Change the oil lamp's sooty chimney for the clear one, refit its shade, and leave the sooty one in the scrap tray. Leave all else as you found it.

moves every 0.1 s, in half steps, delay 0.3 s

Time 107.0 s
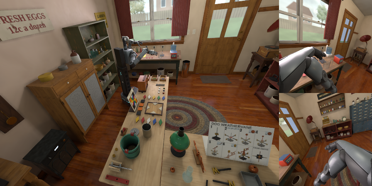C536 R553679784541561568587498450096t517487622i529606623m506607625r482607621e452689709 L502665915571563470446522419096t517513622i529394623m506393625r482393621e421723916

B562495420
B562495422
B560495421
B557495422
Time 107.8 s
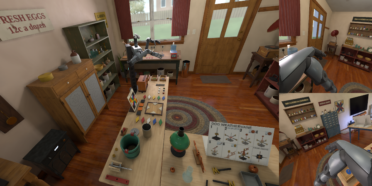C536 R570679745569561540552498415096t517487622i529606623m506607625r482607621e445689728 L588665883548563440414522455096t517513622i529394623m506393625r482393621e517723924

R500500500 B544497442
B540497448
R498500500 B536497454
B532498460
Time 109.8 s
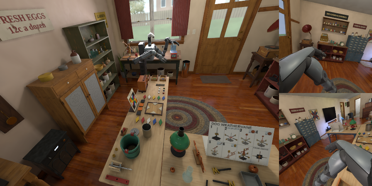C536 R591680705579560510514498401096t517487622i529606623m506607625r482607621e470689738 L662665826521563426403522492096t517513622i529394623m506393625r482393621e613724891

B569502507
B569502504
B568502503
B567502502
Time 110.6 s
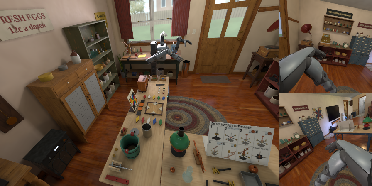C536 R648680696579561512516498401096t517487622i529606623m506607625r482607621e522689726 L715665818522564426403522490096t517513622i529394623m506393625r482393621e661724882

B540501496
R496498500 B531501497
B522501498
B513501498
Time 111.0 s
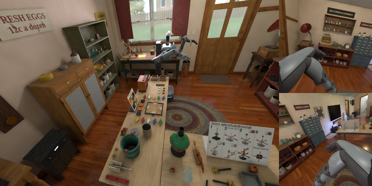C536 R671680692578561512517498401096t517487622i529606623m506607625r482607621e546689722 L738665815522564426403522490096t517513622i529394623m506393625r482393621e685724879

B505501497
B504501495
B508501491
B514501483
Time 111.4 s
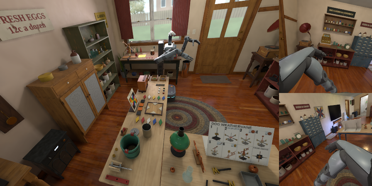C536 R679680690578561512516498401096t517487622i529606623m506607625r482607621e556689720 L746665812522564426403522490096t517513622i529394623m506393625r482393621e695724876

B520501474
R504502498 B525500465
B530500457
L498500496 B535499449
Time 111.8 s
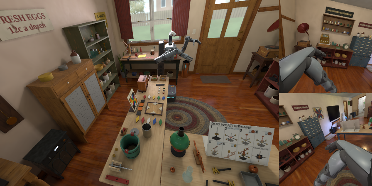C536 R678679686579561509512498401096t517487622i529606623m506607625r482607621e557689721 L751665806519563425403522494096t517513622i529394623m506393625r482393621e703724872

L500500496 B540499444
R502502498 B544498437
B548497432
B552496427
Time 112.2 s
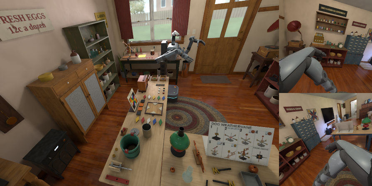C536 R676679677580560500502498400096t517487622i529606623m506607625r482607621e560689724 L761665789512563424403522504096t517513622i529394623m506393625r482393621e718724861

L499500496 B556496425
B559495423
B561494419
R499500498 B564494417
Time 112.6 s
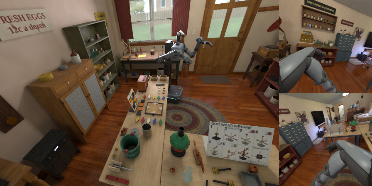C536 R669679660578561483480498402096t517487622i529606623m506607625r482607621e565689732 L776665750495563423406522525096t517513622i529394623m506393625r482393621e751723828

B566493418
B567493417
B568493416
B568493419
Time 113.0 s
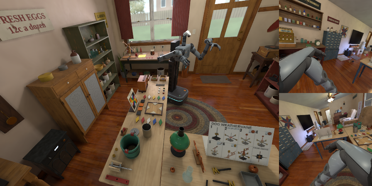C536 R658679645572561467460498408096t517487622i529606623m506607625r482607621e571689737 L782665711478563426413522544096t517513622i529394623m506393625r482393621e771723797

B568493419
B568493420
B567494421
B566494422
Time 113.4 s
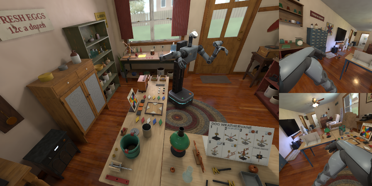C536 R638679629560561447435498424096t517487622i529606623m506607625r482607621e583689742 L776665655458563435430522568096t517513622i529394623m506393625r482393621e792723735

B564494423
B562494425
B559495430
B556495435
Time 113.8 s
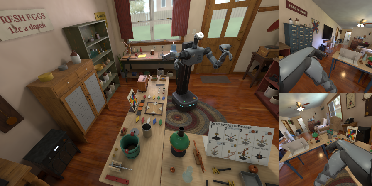C536 R621679620547561436420498440096t517487622i529606623m506607625r482607621e590689743 L761665616445563446446522581096t517513622i529394623m506393625r482393621e795723697

B553496439
B549496443
R499500502 B545497449
B541497454
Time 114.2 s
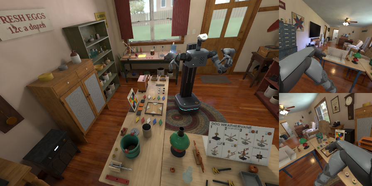C536 R600680615529561426408498462096t517487622i529606623m506607625r482607621e602689742 L734665577433564462468522592096t517513622i529394623m506393625r482393621e785723640

L501498504 B537498461
B532498467
B527498474
R502498502 B522499480
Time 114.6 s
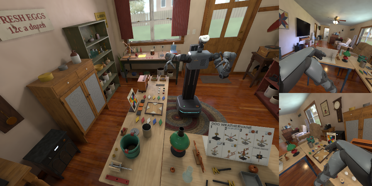C536 R585680615517561422403498477096t517487622i529606623m506607625r482607621e608689740 L712665555428564473484522596096t517513622i529394623m506393625r482393621e772723610

B516499488
R502500500 L504498502 B511499493
B506499495
R502498502 B504499499
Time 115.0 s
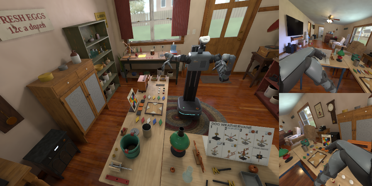C536 R578680615511561421401498485096t517487622i529606623m506607625r482607621e611689737 L699665545426564479491522597096t517513622i529394623m506393625r482393621e764723595

B509499500
B519499499
B530499502
B540500508
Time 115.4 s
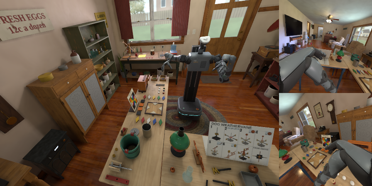C536 R577679614510560421401498486096t517487622i529606623m506607625r482607621e610689735 L698664543425563479492523597096t517513622i529394623m506393625r482393621e763723591

B549501512
B556501511
B561501509
B564502508
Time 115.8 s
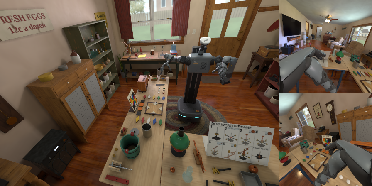C536 R573680599509560421401498487096t517487622i529606623m506607625r482607621e607689720 L692664527425564480494523597096t517513622i529394623m506393625r482393621e758723574

B566502508
B567502506
B566502503
B563502502
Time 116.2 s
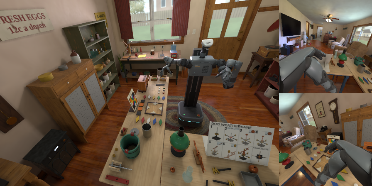C536 R568680575510561421401498486096t517487622i529606623m506607625r482607621e602689700 L688665503425564480493522597096t517513622i529394623m506393625r482393621e754723555

B558502501
B552502499
B544502498
B535502497
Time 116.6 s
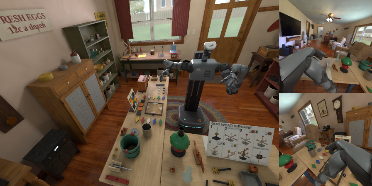C536 R562680545510561421401498486096t517487622i529606623m506607625r482607621e596689671 L684665475426564479492522597096t517513622i529394623m506393625r482393621e749723528

B526502497
B515502496
hold
hold
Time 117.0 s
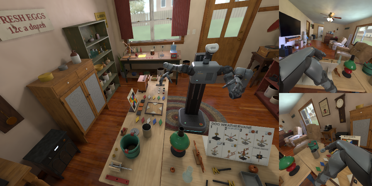C536 R559680526511561421401498485096t517487622i529606623m506607625r482607621e591689648 L680665456426564479491522597096t517513622i529394623m506393625r482393621e745723506

hold
hold
hold
hold
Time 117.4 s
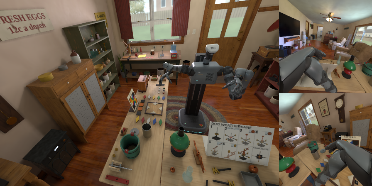C536 R558679527510560421401498486096t517487622i529606623m506607625r482607621e591689648 L679664456425563480493523597096t517513622i529394623m506393625r482393621e744723504

hold
hold
hold
hold
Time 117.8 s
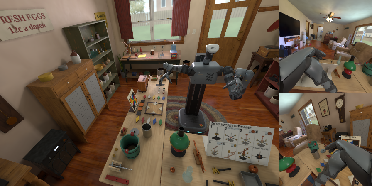C536 R558680526510561421401498486096t517487622i529606623m506607625r482607621e591689648 L679665455426564479492522597096t517513622i529394623m506393625r482393621e744723505

B500500500
Rr500497501
Rr502477499
Rr505443481
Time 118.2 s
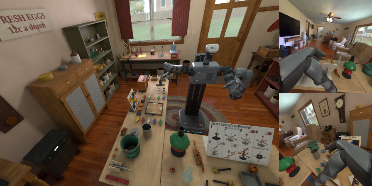C536 R558680526510561421401498486096t517487622i529606623m506607625r482607621e591689648 L679665456426564479492522597096t517513622i529394623m506393625r482393621e744723505

Rr504440456
Rr502462451
hold
Rr500499489
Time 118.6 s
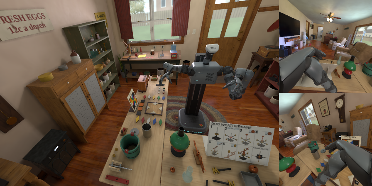C536 R558680526510561421401498486096t517487622i529606623m506607625r486563612e591689648 L679665456426564479492522597096t517513622i529394623m506393625r482393621e744723505

Rr500500494
hold
Lr500504501
Lr502523499
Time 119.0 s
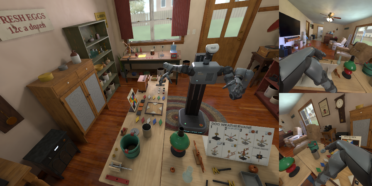C536 R558680526510561421401498486096t517487622i529606623m506607625r487540570e591689648 L679665456426564479492522597096t517513622i529394623m506393625r482393621e744723505

Lr505557482
Lr504559457
Lr502538452
hold
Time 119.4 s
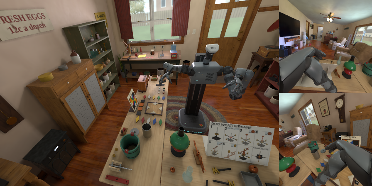C536 R558680526510561421401498486096t517487622i529606623m506607625r487540567e591689648 L679665456426564479492522597096t517513622i529394623m506393625r485422619e744723505

Lr500502488
Lr500501494
Lr500500495e512496498
Le546482494
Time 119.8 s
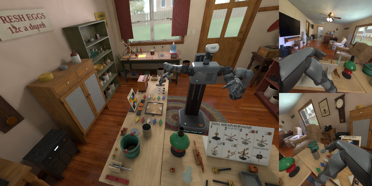C536 R558680526510561421401498486096t517487622i529606623m506607625r487540567e591689648 L679665456426564479492522597096t517513622i529394623m506393625r487460572e744723505

Le578466493
L502500500e590454495
Le590448499
Le584442503
